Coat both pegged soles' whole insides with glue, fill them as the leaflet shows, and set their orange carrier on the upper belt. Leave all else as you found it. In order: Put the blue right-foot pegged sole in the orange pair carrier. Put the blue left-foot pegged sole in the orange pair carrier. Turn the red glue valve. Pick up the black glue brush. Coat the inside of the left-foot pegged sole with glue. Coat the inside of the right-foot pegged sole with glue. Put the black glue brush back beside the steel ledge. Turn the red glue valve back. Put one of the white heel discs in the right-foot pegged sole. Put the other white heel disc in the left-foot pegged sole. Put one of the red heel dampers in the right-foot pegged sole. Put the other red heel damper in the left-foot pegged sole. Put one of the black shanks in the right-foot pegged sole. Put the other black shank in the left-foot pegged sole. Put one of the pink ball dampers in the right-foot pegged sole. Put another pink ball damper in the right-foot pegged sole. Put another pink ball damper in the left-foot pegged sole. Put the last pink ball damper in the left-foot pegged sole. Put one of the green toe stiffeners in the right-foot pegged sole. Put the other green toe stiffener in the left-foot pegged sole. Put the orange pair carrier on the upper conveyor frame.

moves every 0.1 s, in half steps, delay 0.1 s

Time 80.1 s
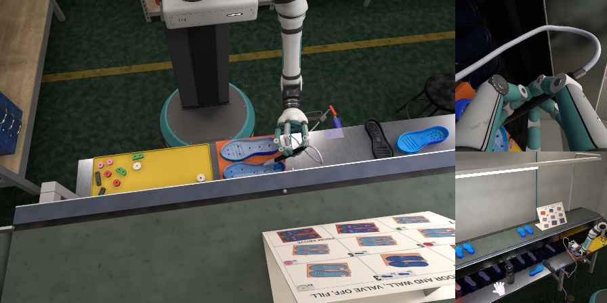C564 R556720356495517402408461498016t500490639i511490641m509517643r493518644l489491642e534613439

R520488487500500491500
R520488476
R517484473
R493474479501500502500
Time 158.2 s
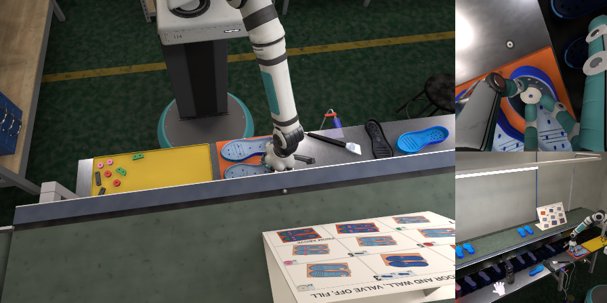C564 R545749355500600500406500466027t500479646i603467638m512518646r486518647l402468641e512606408

R498496501t500496500i499500501m503503500r499502499
R498488501t500497501m502502501r500501500
R496470502t500497501i503499498m503502501
R486452502i503499498m501501500l499500499
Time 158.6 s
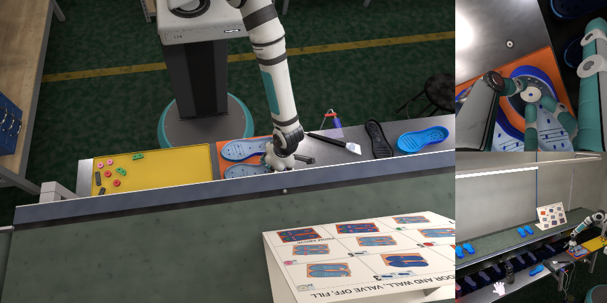C564 R545748355500600500406500466031t500477646i600468640m513520646r486519646l402468641e511605408

R447448499498504501500t500499500i506498495l492497495
R407456497500508500500m500500501l490497493
R383474497500510500500m500500501r499501500l490497492
R375490498500510500500l493498494
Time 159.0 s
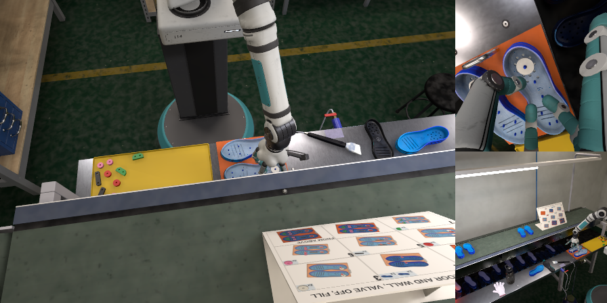C564 R531738354500600500405500469033t500475646i604466637m515521647r486520647l394466635e501594410

R372498497500510500500i509497492l495498495
R374498496500512500500l497499497
R374500496501512502500l498499498
R372498497501510502500i504499496
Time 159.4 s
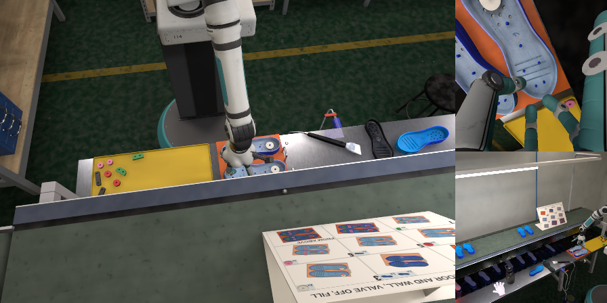C564 R504738353501600500403501477034t500475646i609465633m514520647r485520647l388464630e487591408

R372498497501510502500i504499496
R372498497498512501500
R372500497498512501500i502499498
R372498497501512502500i502499498
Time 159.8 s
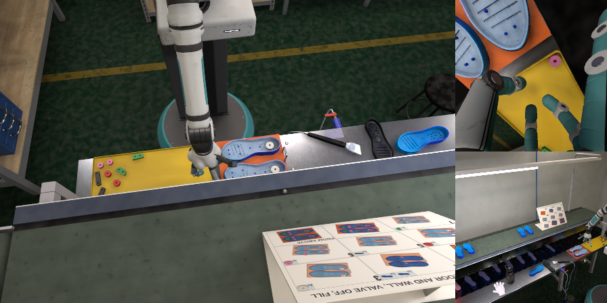C564 R480738352501600500401501484034t500475646i610465632m514520647r485521647l387463629e475589407

R374498496501510502500i504499496
R374498496501510502500i504499496
R372500497501512502500
R374500496498512501500
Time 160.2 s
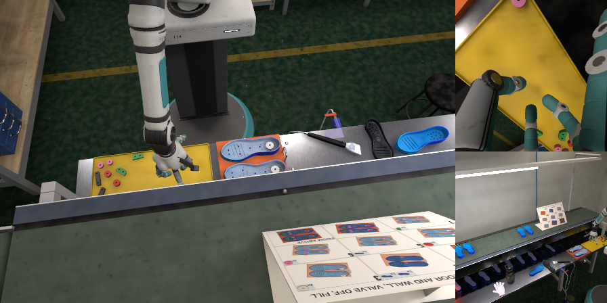C564 R449738351501600500400501494034t500475646i611464631m514520647r485521647l387463629e457591407

R374498496498510501500
R374498496501510502500
R374502496501512502500
R380508496499512503500
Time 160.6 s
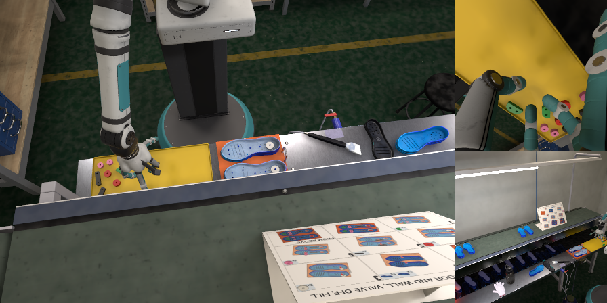C564 R422738349501600500400501502034t500475646i611464631m514520647r485521647l387463629e442596408

R405518498499508503500
R439524501500504500500
R472518501500502500500
hold
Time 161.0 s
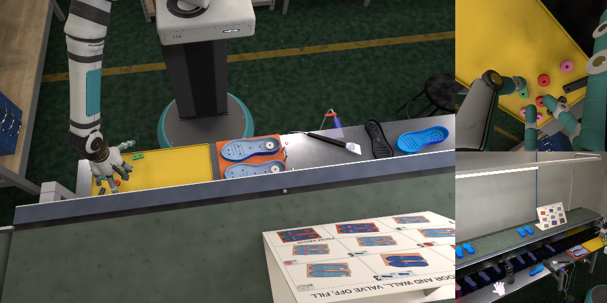C564 R404742349501600500400501507034t500475646i611464631m514520647r485521647l387463629e434602407

hold
hold
hold
hold
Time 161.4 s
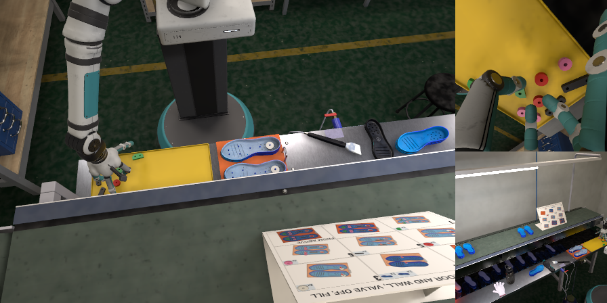C564 R404743349500600500400500507034t500475646i611464631m514520647r485521647l387463629e434602407

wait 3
R496512495
R490530487
R486546484
R488550488
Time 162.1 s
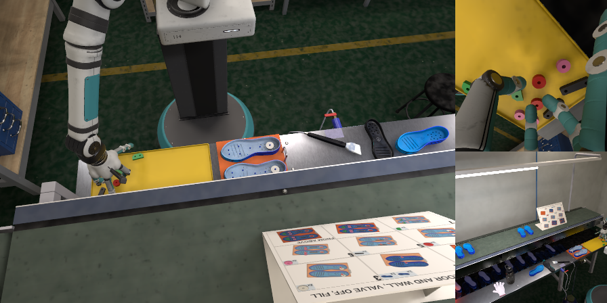C564 R402747347501600500400500507034t500475646i611464631m514520647r485521647l387463629e432608404

R493538494
R497520499t500501500i502499498m499498500r501498500
R501506502t500504500m497495500r503496500
Rt500504500r503496500
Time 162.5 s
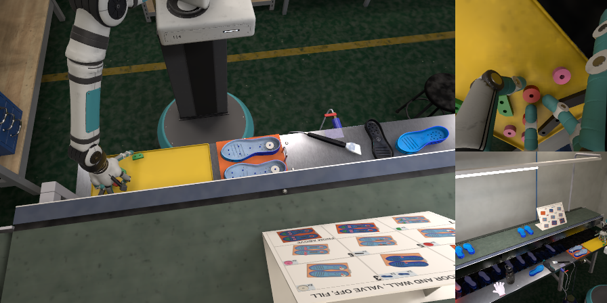C564 R401754345500600500400500508032t500476646i611464631m514519647r485519647l387463629e431613402

Rt500504500m497496500r503496500
R503502503500500500500t500501500m499499500r501500500
Rt500503498i500500499m498497498r502497498l502501502
R503496503t500504498i497501502m498496498r503497498l505502504
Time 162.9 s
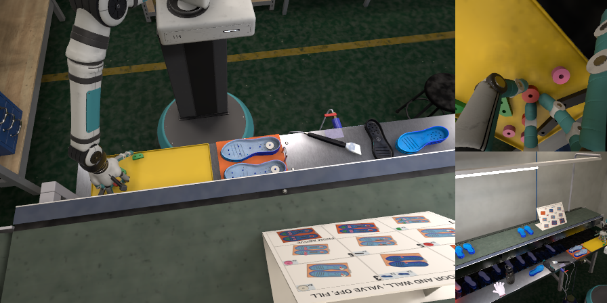C564 R401754345500600500400500508023t500480646i611464631m511516647r488516647l387463629e431613402

R504476505i496501503r502497499l506502505
R509448505i497501502l506502505
R535424511m498498499l505501504
R567418519i501499499l505502504
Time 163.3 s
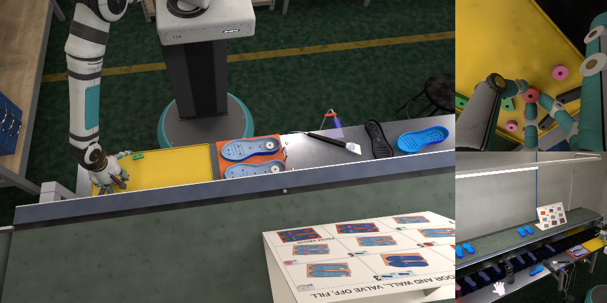C564 R402747345500600500400500508021t500481646i602467638m511514646r489515646l394466634e434605405

R599444526i503499498l505502504
R619478533l505502504
R628496533l505501503
R628498533
